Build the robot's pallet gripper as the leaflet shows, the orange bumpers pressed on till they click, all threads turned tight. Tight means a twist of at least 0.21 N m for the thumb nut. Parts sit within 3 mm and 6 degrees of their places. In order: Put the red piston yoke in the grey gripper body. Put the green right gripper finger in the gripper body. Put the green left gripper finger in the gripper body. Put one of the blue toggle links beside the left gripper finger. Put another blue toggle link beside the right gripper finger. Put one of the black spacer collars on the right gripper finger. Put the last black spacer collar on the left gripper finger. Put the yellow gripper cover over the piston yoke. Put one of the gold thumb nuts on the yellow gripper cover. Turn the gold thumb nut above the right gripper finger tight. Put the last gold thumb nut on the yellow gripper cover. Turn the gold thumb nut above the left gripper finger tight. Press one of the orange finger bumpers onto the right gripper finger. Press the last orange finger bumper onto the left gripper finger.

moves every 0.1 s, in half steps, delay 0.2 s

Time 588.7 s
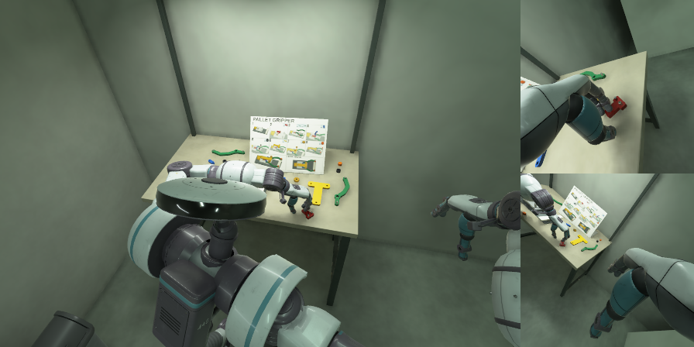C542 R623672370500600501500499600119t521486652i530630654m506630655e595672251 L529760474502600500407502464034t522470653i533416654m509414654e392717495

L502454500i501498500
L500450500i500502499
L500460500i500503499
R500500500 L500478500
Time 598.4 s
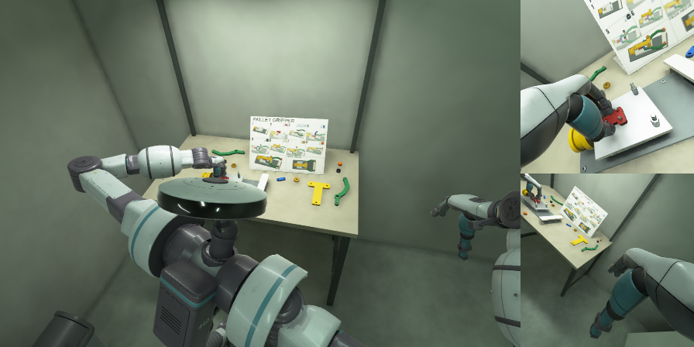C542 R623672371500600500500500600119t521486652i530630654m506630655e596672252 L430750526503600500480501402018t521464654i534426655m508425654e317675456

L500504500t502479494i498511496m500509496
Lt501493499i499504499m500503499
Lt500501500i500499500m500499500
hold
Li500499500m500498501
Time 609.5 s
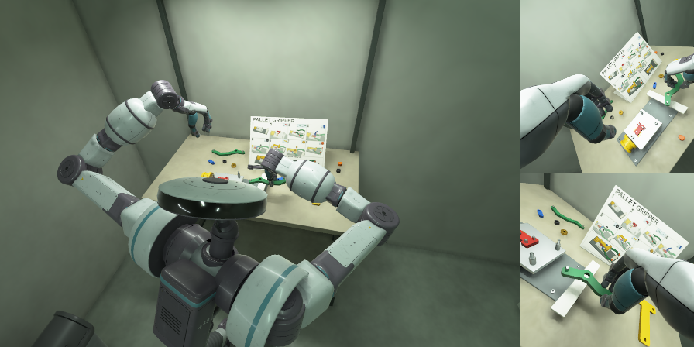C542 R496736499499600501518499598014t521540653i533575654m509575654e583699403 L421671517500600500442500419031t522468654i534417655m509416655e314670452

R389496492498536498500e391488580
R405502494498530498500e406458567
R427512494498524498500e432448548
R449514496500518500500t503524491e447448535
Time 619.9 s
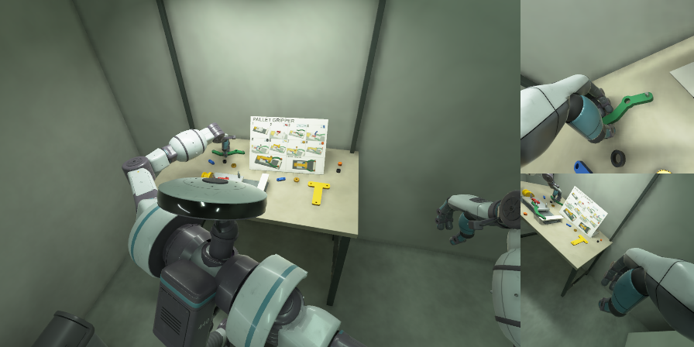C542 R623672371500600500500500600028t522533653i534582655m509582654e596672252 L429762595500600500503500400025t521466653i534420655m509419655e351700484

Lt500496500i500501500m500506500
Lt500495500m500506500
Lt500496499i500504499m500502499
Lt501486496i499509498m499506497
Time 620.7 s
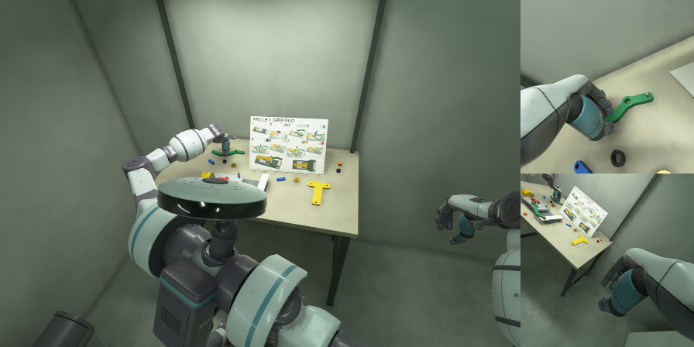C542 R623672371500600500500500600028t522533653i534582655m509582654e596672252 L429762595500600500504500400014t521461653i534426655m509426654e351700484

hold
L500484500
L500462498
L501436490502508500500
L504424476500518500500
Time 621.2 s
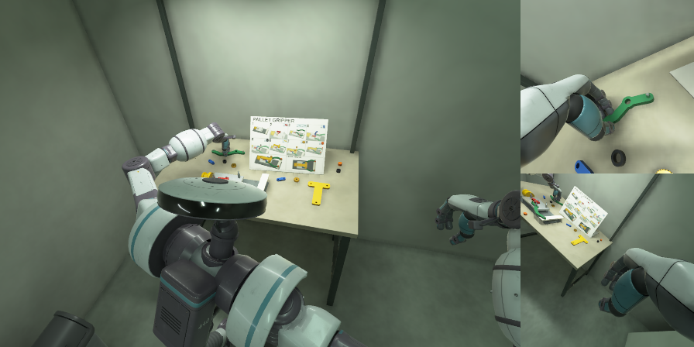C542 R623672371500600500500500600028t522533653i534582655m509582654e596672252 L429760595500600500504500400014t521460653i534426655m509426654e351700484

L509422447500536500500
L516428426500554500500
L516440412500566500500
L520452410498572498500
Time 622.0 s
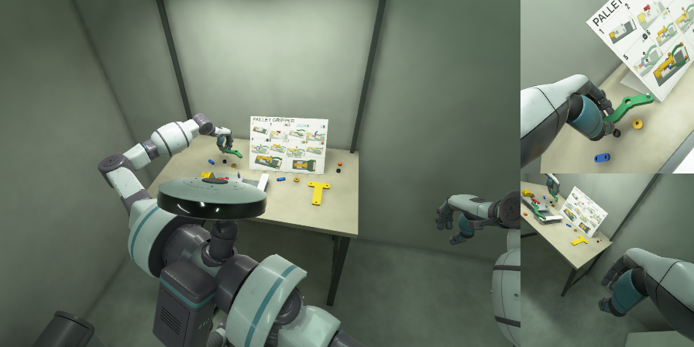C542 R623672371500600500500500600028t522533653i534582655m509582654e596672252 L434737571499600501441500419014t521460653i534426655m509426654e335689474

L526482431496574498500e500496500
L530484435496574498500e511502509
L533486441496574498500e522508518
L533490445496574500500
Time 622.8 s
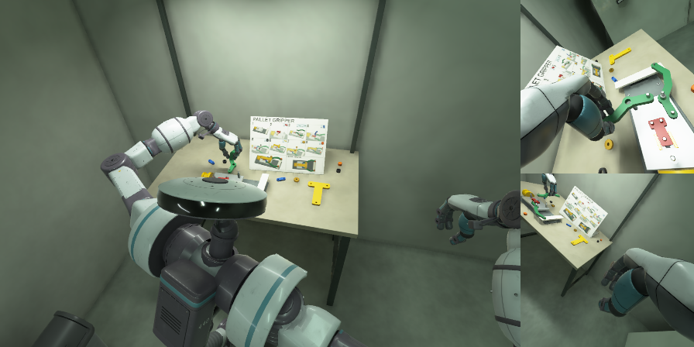C542 R623672371500600500500500600028t522533653i534582655m509582654e596672252 L446731545500600502400500507014t521461653i534426655m509426654e337689476

L541498468498574502500e578524547
L542500472498574502500e584522547
L542500476498574502500e593520548
L542504480498574502500e596520546
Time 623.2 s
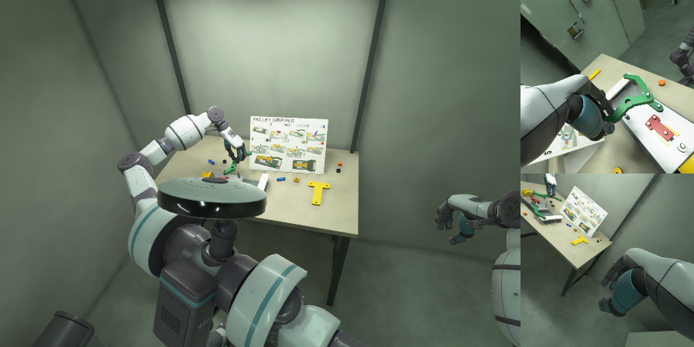C542 R623672371500600500500500600028t522533653i534582655m509582654e596672252 L453730538501600502417500555014t521461653i534426655m509426654e349694484

L545506486498572502500e598516542
L543508490498570502500e598510538
L542510494498562502500e587494532
L536514497500554504500e569474526
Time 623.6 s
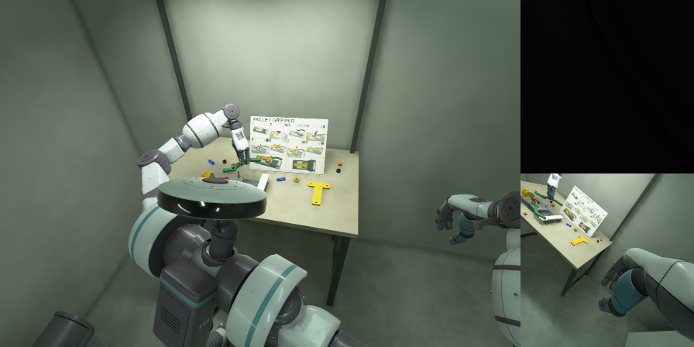C542 R623672371500600500500500600028t522533653i534582655m509582654e596672252 L461731535502600501454500589014t521461653i534426655m509426654e367698492

L528520500500542504500e554468521
L520520500500532502500e537472515
L510514499500518500500e521486508
Le506494503
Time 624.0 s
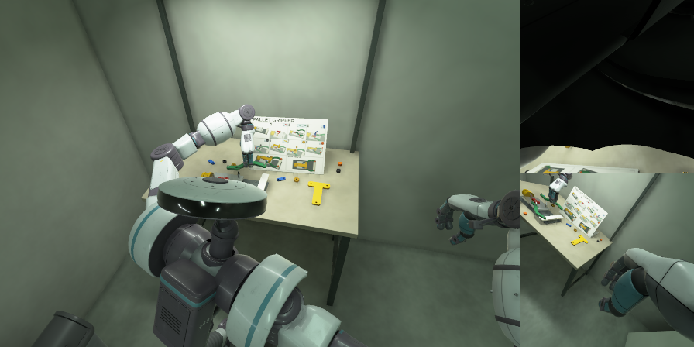C542 R623672371500600500500500600028t522533653i534582655m509582654e596672252 L468734534500600500487500599014t521461653i534426655m509426654e381695498

hold
hold
hold
Le500488502
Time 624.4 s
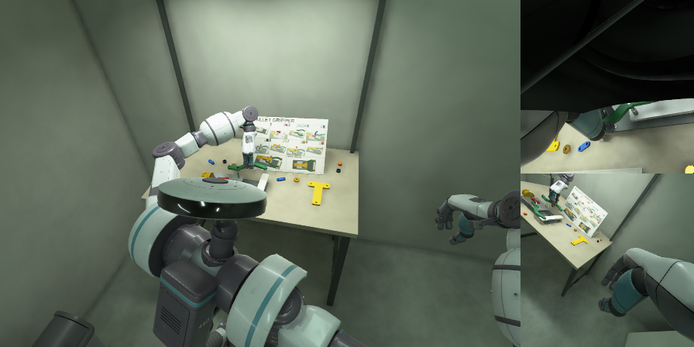C542 R623672371500600500500500600028t522533653i534582655m509582654e596672252 L469736534501600500492500600014t521461653i534426655m509426654e383693499

Le496472502
Le496460504
Le496452504
Le496452502
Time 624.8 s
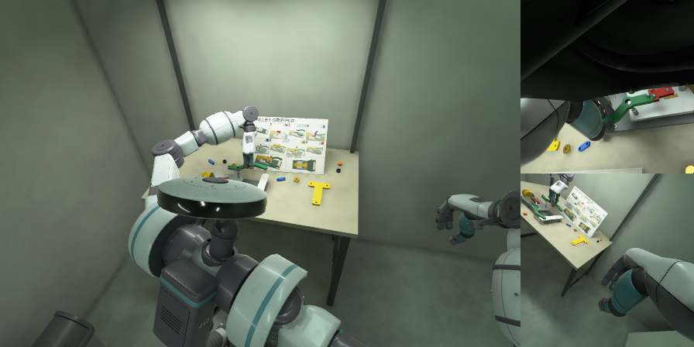C542 R623672371500600500500500600028t522533653i534582655m509582654e596672252 L469736534500600500492500600014t521461653i534426655m509426654e383691499

L500498500500500500500e498450502
Le500452502
Lt504474491m499512495e502452502
Le502452500
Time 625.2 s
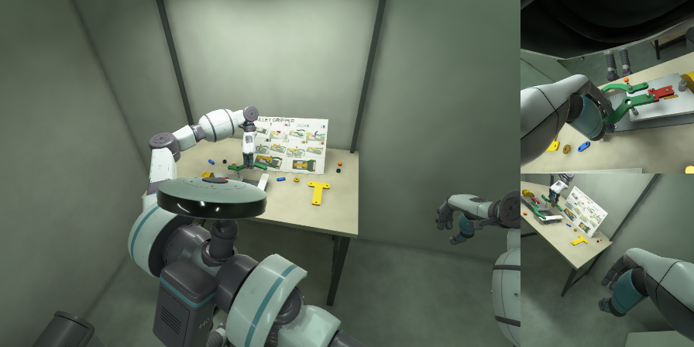C542 R623672371500600500500500600028t522533653i534582655m509582654e596672252 L469736534500600500492500600014t521461653i534426655m509426654e382681499

Le504454500
L500498500e504452498
Le506452497
Le510448499
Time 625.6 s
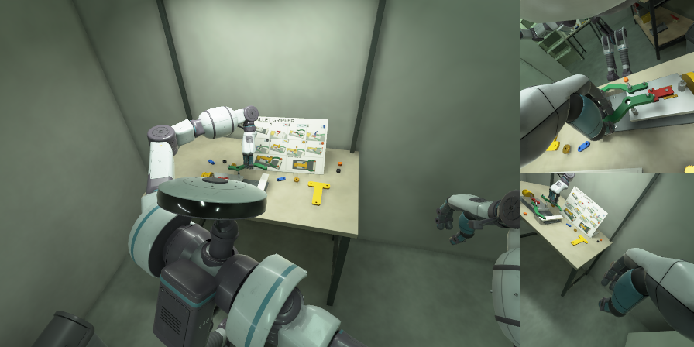C542 R623672371500600500500500600028t522533653i534582655m509582654e596672252 L469736534500600500492500600014t522461653i534426655m509426654e382672499

Re500502502 Le512452497
Le514452497
Re500502500 Le510462499
L498498500
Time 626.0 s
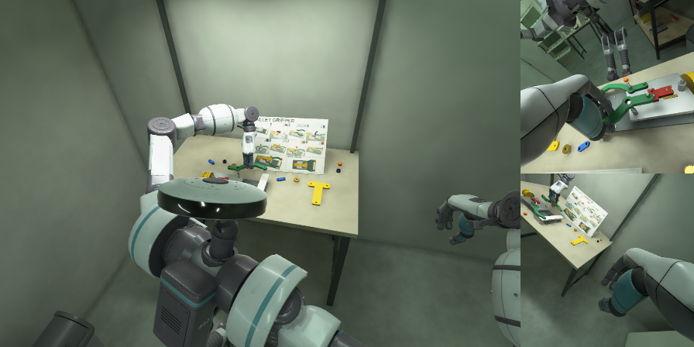C542 R623672371500600500500500600028t522533653i534582655m509582654e596672252 L469736534500600500492500600014t522461653i534426655m509426654e384662499

L498500500
hold
hold
hold
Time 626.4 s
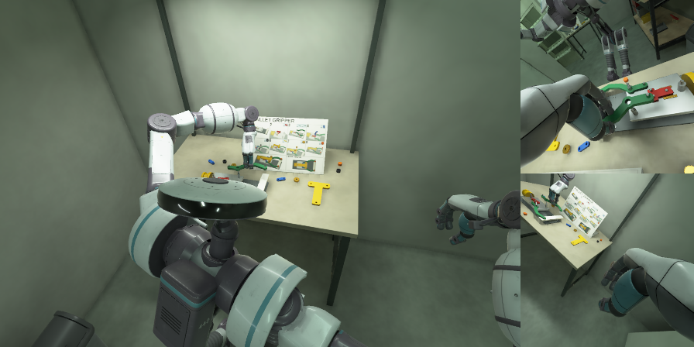C542 R623672371500600500500500600028t522533653i534582655m509582654e596673252 L469736534501600500492500600014t522461653i534426655m509426654e385657498

L502510502502500502500
L502520502502498504500
L502522502
L500514502
L500508500
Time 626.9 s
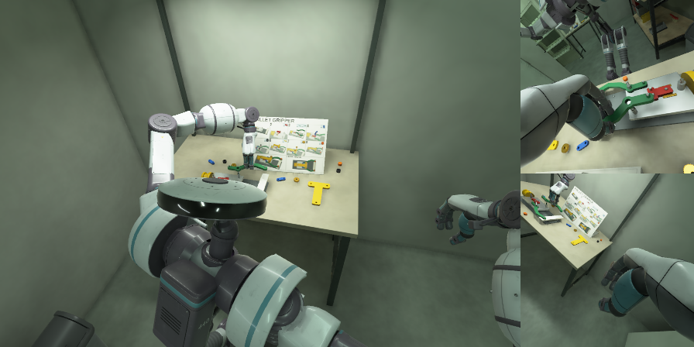C542 R623672371500600500500500600028t522533653i534582655m509582654e596673252 L469738534499600501492499600014t522461653i534426655m509426654e386658499

L500508498
L500512498
L500518500e502500500
Re500500498 L500520500
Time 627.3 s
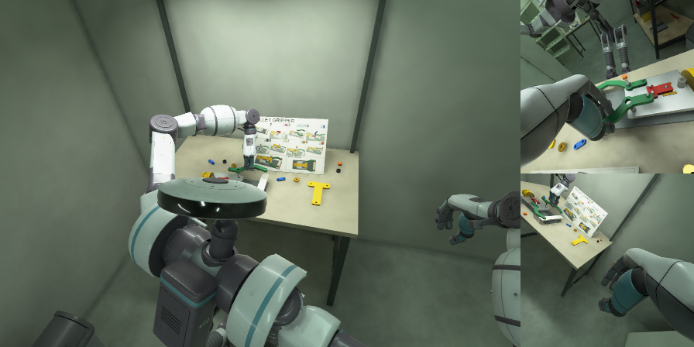C542 R623672371500600500500500600028t522533653i534582655m509582654e596673252 L469740535499600501491499600014t522461653i534426655m509426654e387659499

L500520500
L498524498500500500500
L500518500
L500520500
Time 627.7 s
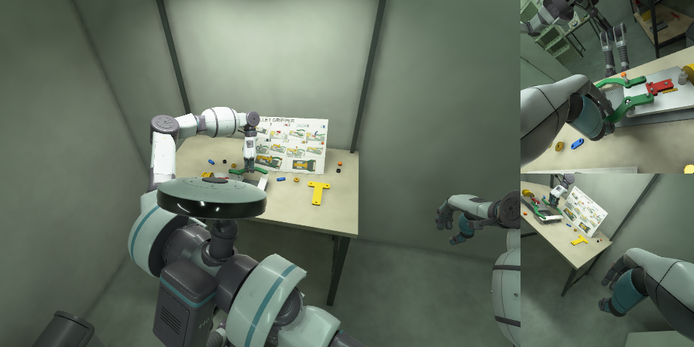C542 R623672371499600500500500600028t522533653i534582655m509582654e596673252 L469745534499600501491499600014t522461653i534426655m509426654e387661499

L500520500e506502503
L502518500
L500518500
hold
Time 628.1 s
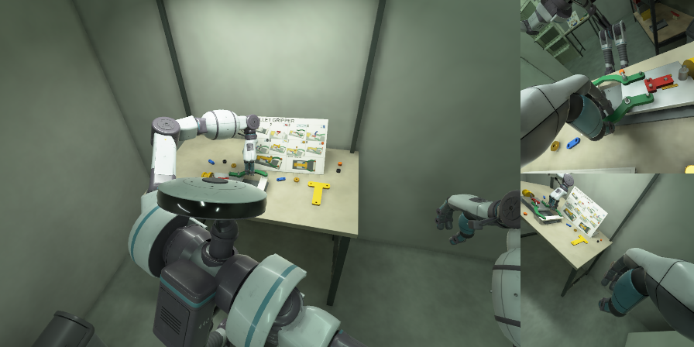C542 R623672371500600500500500600028t522533653i534582655m509582654e596673252 L469749535499600501491499600014t522461653i534426655m509426654e388662500

L500504500
hold
hold
Lt503480494i498511497m499509497
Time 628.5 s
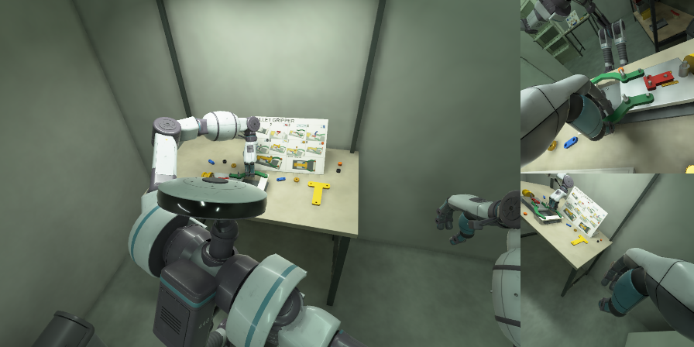C542 R623672371500600500500500600028t522533653i534582655m509582654e596672252 L469751535499600501491499600014t522461653i534426655m509426654e388663500

Lt501493498i499504499m500503499
Lt500501500i500499500m500499500
hold
Li500499500m500499500
Lt500500499i500499500m500499500
Lt500502500i500497500m500497500
Lt500506499i500492499m500493499
Lt500505500i500494499
Lt500502500m500496500
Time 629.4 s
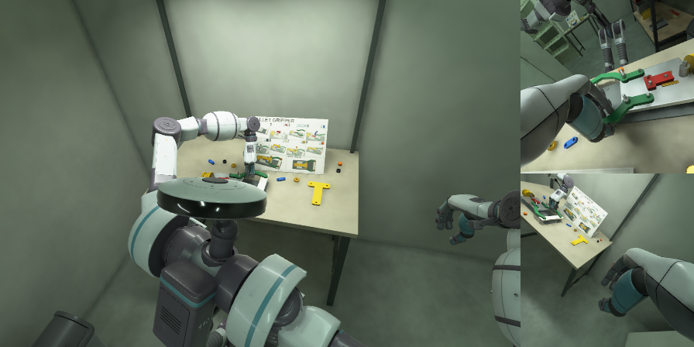C542 R623672371500600500500500600028t522533653i534582655m509582654e596672252 L469751535499600501491499600021t521464653i534423655m509423655e388663500

Li499500500
Lt500498500
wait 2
L500484500
L500466500
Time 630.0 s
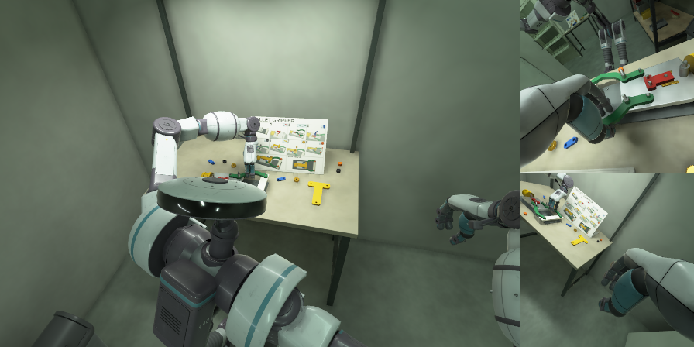C542 R623672371500600500500500600028t522533653i534582655m509582654e596672252 L469751535499600501491499600028t521466653i533418654m509417654e388663500

L500446500e492478495
L500438500e493474495
L500434500e495470494
L498442500e493478495
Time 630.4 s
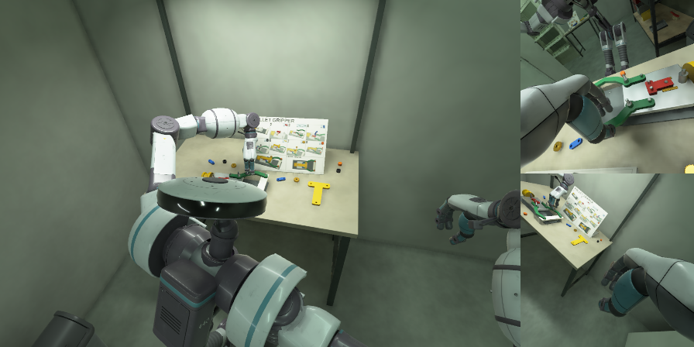C542 R623672371500600500500500600028t522533653i534582655m509582654e596672252 L469744535499600501491499600028t521466653i533418654m509417654e387661499

L500460500e496486496
Le500490498
hold
hold
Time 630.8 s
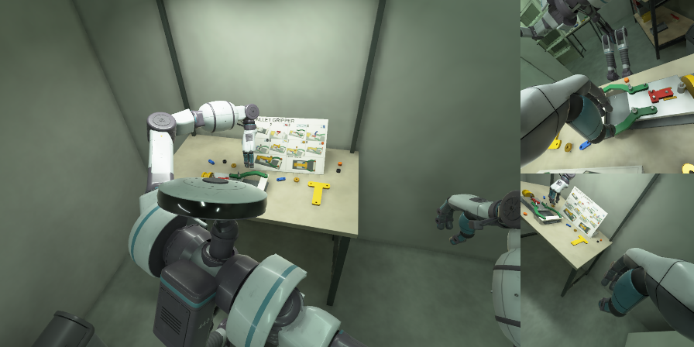C542 R623672371500600500500500600028t522533653i534582655m509582654e596673252 L469733534499600501491499600028t521466653i533418654m509417654e386656498

hold
Lt500502501i500497501m500501500
Lt500511502i499486503m498511493
Lt500528503i495470503m498523473
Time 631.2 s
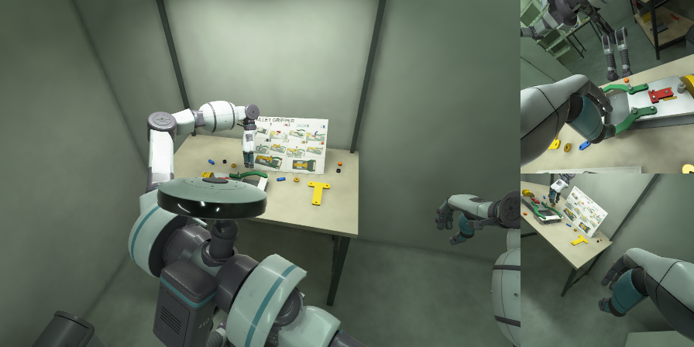C542 R623672371500600500500500600028t522533653i534582655m509582654e596673252 L469734535499600501491499600028t521466653i533418654m509417654e386656498

Lt501535500i494465500m499524454
Lt500534497i491470496m499516455
Lt500522496i493481495m501504470
Li495491497m501502489
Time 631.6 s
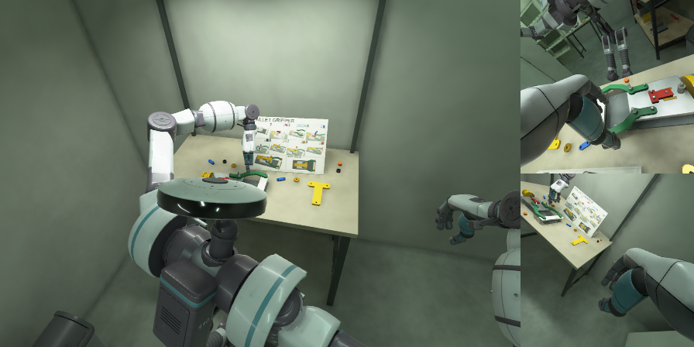C542 R623672371500600500500500600028t522533653i534582655m509582654e596673252 L469734534499600501491499600063t522497655i529384657m507443616e386656498

Lm501500493
hold
hold
Lt500497501i499503501
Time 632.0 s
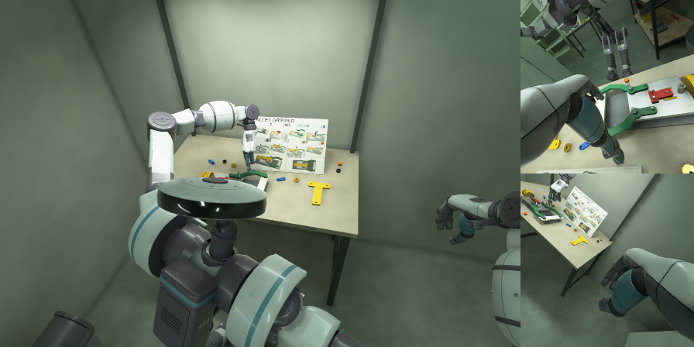C542 R623672371500600500500500600028t522533653i534582655m509582654e596673252 L469734534499600501491499600085t521513652i522370653m508446595e386656498

Lt500494501i499507502
Lt500491501i500509502
Lt500490500i500510501
Lt500490500i500510500
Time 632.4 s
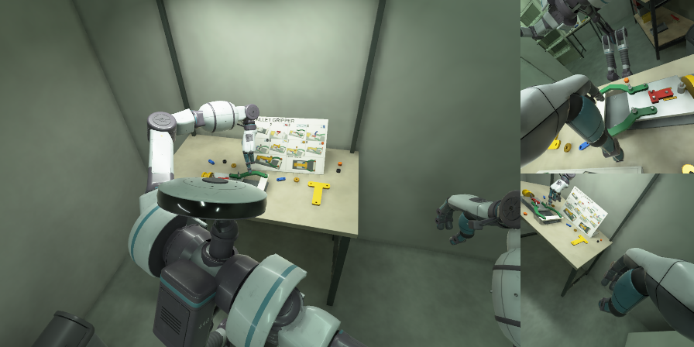C542 R623672371500600500500500600028t522533653i534582655m509582654e596673252 L469734534499600501491499600078t521509653i521375654m509446593e386656498

Lt500490500i500510500
Lt500489500i500510500
Lt500490499i500510496
Lt500490493i500510491
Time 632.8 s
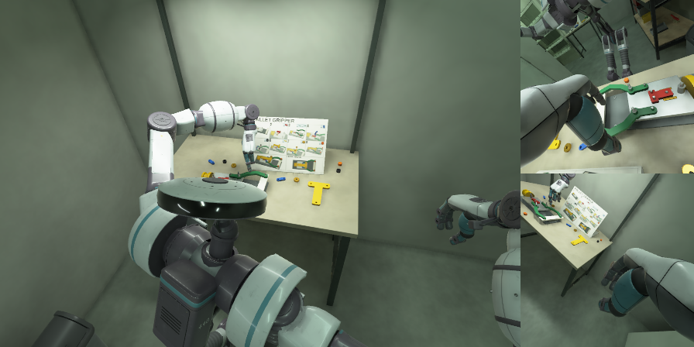C542 R623672371500600500500500600028t522533653i534582655m509582654e596673252 L469734534499600501491499600058t522496653i521389655m509446593e386656498

Lt502489486i502509487
Lt502490483i503509484
Li503509489
Lt501494493i502509495
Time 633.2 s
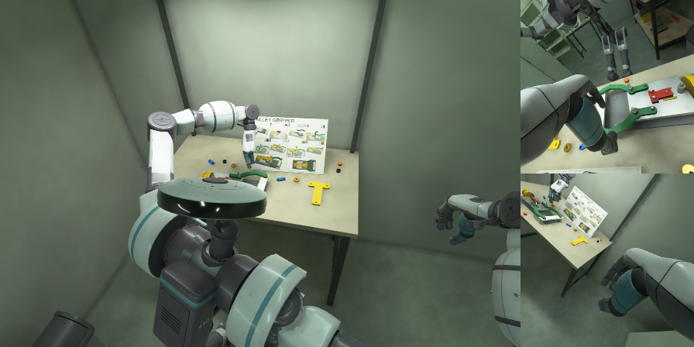C542 R623672371500600500500500600028t522533653i534582655m509582654e596673252 L469734534499600501491499600035t523481643i523404643m509446593e386656498

Lt500494497i500503499
Lt500492499i500504500
Lt500502502i500502500
Lt500498499i501508498m500500497
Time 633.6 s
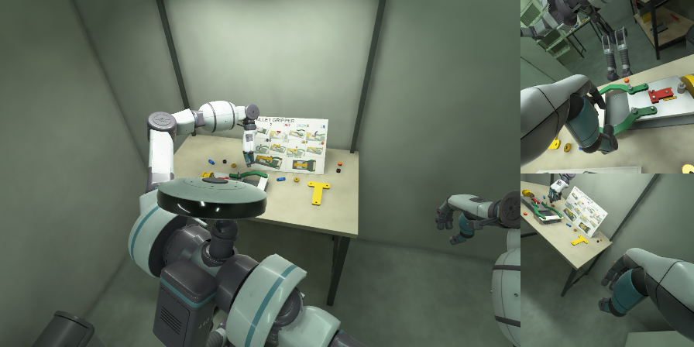C542 R623672371500600500500500600028t522533653i534582655m509582654e596673252 L469734534499600501491499600023t524473633i525413635m509446593e386656498

Lt500499499i500502500m499500500
Lt500495499m500500501
Lt500497499i500502500m500500501
Lt501492497i502509497m500500496
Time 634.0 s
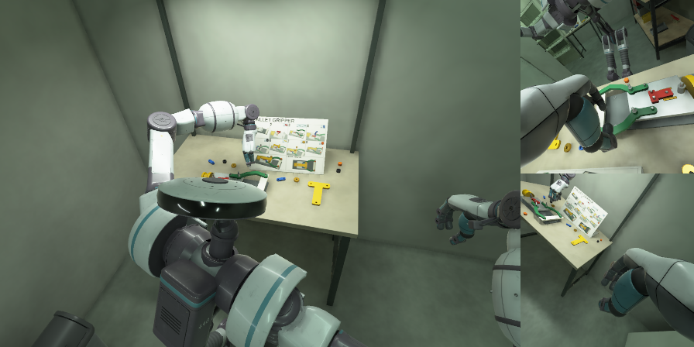C542 R623672371500600500500500600028t522533653i534582655m509582654e596673252 L469734534499600501491499600018t524470633i526418635m508446592e386656498

Lt500499500i500499500m500500501
Lm500500501
hold
hold
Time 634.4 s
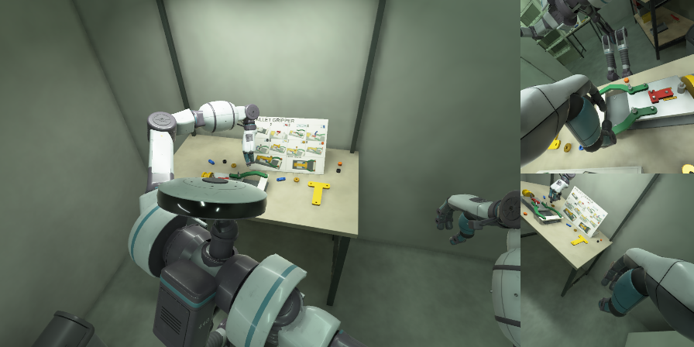C542 R623672371500600500500500600028t522533653i534582655m509582654e596673252 L469734534499600501491499600012t524465632i526420634m508446592e386656498

L506502501500486500500
L512504501500472500500
L518508498500458500500e472522496
L522508498500448498500e459528494
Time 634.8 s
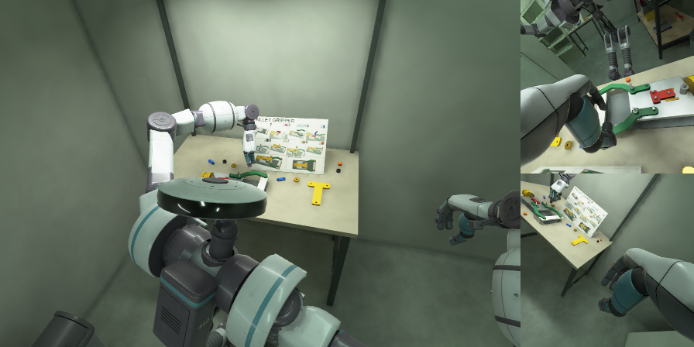C542 R623672371500600500500500600028t522533653i534582655m509582654e596673252 L470734535499600501485499599015t524467633i526416635m508446593e386656498

L526510500500436498500e457520492
L530510499500430498500e453506486
L532510497502426498500e448504484
L532510497502424496500e446502483
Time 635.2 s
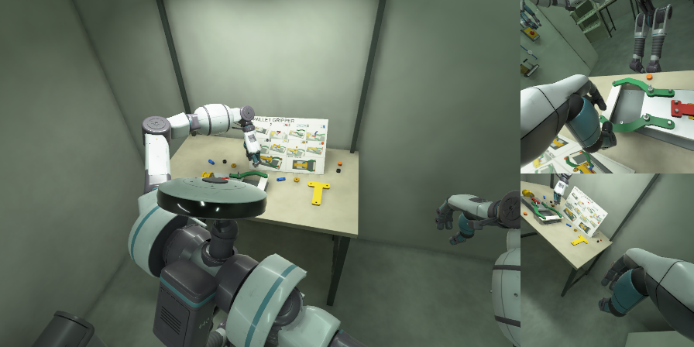C542 R623672371500600500500500600028t522533653i534582655m509582654e596673252 L475736534498600500449499586015t524467633i526416635m508446593e380660497

L532510499502424496500e450498482
L532512499502424496500
L532512497502424496500e456504484
L532512497502426496500e460500483
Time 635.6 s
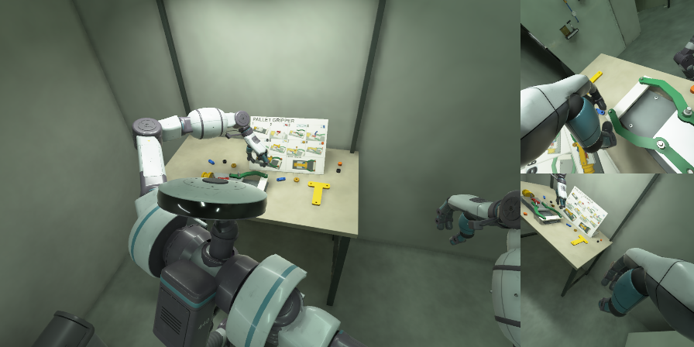C542 R623672371500600500500500600028t522533653i534582655m509582654e596673252 L481738534497600500413498550015t524467633i526416635m508446593e371659494

L532512497504430496500e475484486
L530512497504434498500
L528510498504438498500e495470492
L526508498502442498500e498484496
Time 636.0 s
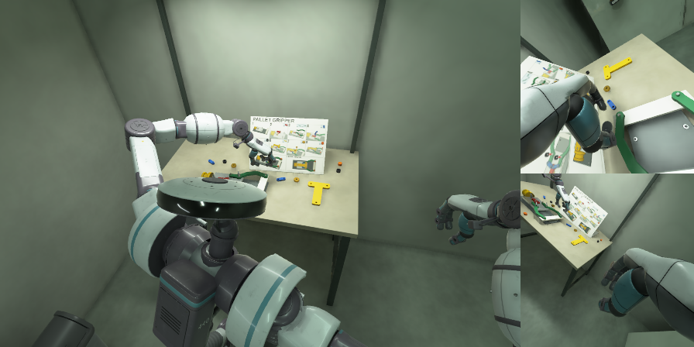C542 R623672371500600500500500600028t522533653i534582655m509582654e596673252 L487741534498600499400498501015t524467633i526416635m508446593e365658492

L526510496502446498500e504498502
L524512498502446498500e507514505
L526512498504446498500e511526509
L526514498504442500500e513538513
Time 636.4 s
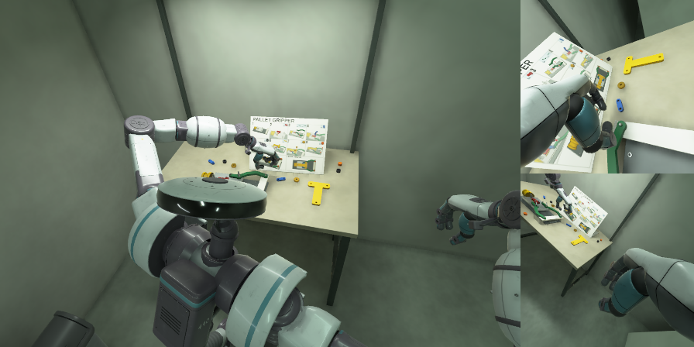C542 R623672371500600500500500600028t522533653i534582655m509582654e596672252 L492743533499600498407498462015t524467633i526416635m508446593e365654491

L530514497504436500500e530546519
L534514499504428500500
L536520499502424500500
L538518499504424500500
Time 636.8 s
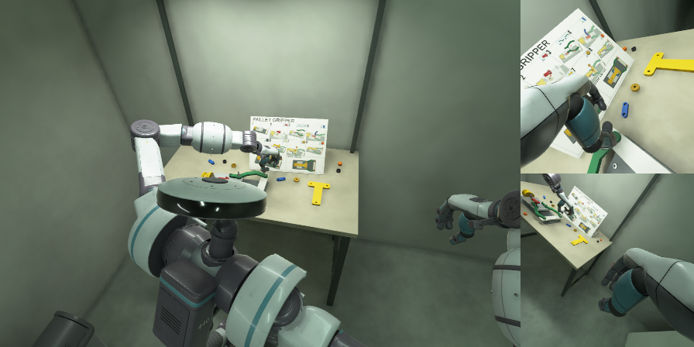C542 R623672371500600500500500600028t522533653i534582655m509582654e596672252 L497746533500600499431499428015t524467633i526416635m508446593e369661494

L534522499504426502500e599500527
Re500502502 L534522497504428502500e602500523
L530524497502434502500e598502519
L526526498502444502500e588506514
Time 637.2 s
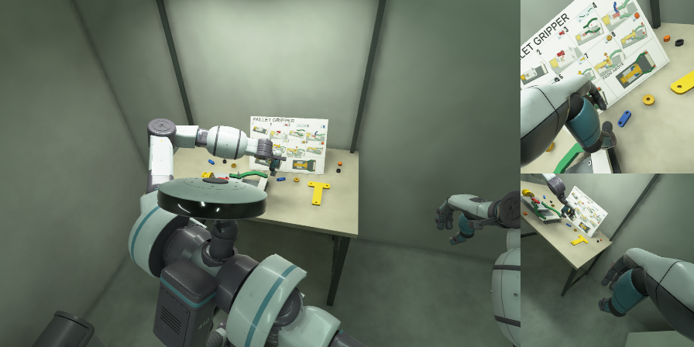C542 R623672371500600500500500600028t522533653i534582655m509582654e596673252 L504750533501600499476499403015t524467633i526416635m508446593e384664499

Re500500498 L520528500502456502500
L514528499502468502500
L508520499
L504504500500494502500
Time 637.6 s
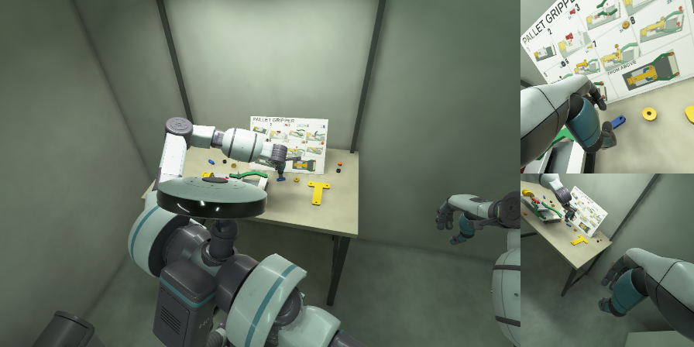C542 R623672371500600500500500600028t522533653i534582655m509582654e596672252 L509755533501600500513500401015t524467633i526416635m508446593e400665502

hold
hold
L500502500
L500516500
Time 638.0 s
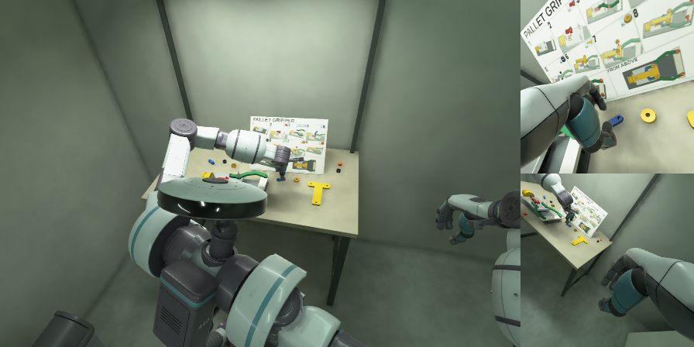C542 R623672371500600500500500600028t522533653i534582655m509582654e596673252 L509757533500600500517500402015t524467633i526416635m508446593e404667502

L498530500500498500500
L498540500e506514501
L498542500e508514501
L500534498
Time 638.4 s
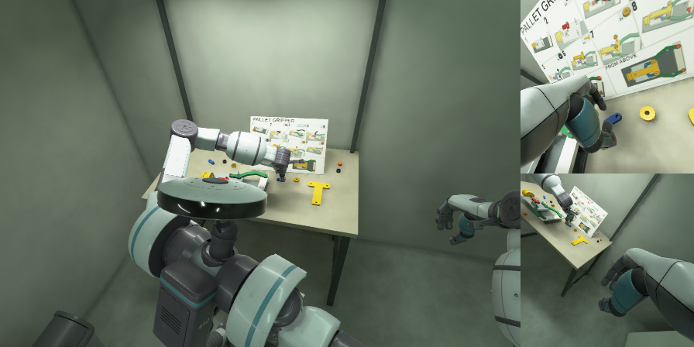C542 R623672371500600500500500600028t522533653i534582655m509582654e596673252 L509761533500600500518500402015t524467633i526416635m508446593e405668503

L500526498
L500514500
L500510500
hold
